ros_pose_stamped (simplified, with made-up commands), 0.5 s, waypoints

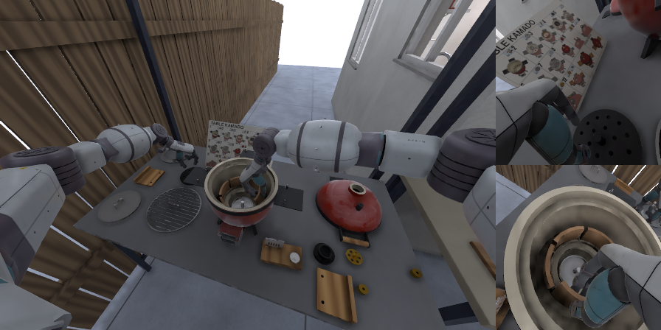R 629 105 177, -3 -42 -91, 6 91 -42, 9, tips 21 43 152, 33 72 155, 9 73 154. L 803 570 85, -1 0 -100, -69 73 1, 23, tips 21 -28 153, 22 -88 154, 9 -55 93. Base. Head 16 41. Camera 184 24 734, 72 21 -66, 28 -96 0
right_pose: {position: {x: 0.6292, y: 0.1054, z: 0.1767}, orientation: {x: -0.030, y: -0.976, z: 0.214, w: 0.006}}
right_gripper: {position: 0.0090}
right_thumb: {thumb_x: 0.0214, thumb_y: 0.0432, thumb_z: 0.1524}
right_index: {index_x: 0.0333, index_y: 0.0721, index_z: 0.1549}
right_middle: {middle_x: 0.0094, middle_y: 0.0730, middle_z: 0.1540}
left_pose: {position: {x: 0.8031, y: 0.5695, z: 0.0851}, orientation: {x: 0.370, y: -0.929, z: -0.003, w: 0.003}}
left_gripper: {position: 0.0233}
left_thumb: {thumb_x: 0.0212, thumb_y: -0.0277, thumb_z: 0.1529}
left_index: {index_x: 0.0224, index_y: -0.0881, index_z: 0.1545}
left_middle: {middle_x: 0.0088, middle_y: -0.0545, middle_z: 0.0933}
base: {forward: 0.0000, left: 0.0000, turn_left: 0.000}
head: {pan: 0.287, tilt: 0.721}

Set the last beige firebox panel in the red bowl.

right_pose: {position: {x: 0.6291, y: 0.1067, z: 0.1659}, orientation: {x: -0.024, y: -0.981, z: 0.191, w: 0.013}}
right_gripper: {position: 0.0000}
right_thumb: {thumb_x: 0.0219, thumb_y: 0.0560, thumb_z: 0.1484}
right_index: {index_x: 0.0323, index_y: 0.0631, index_z: 0.1519}
right_middle: {middle_x: 0.0088, middle_y: 0.0654, middle_z: 0.1508}
left_pose: {position: {x: 0.8035, y: 0.5693, z: 0.0858}, orientation: {x: 0.370, y: -0.929, z: -0.003, w: 0.003}}
left_gripper: {position: 0.0237}
left_thumb: {thumb_x: 0.0213, thumb_y: -0.0273, thumb_z: 0.1530}
left_index: {index_x: 0.0222, index_y: -0.0884, index_z: 0.1545}
left_middle: {middle_x: 0.0088, middle_y: -0.0545, middle_z: 0.0934}
base: {forward: 0.0001, left: -0.0003, turn_left: 0.000}
head: {pan: 0.286, tilt: 0.721}
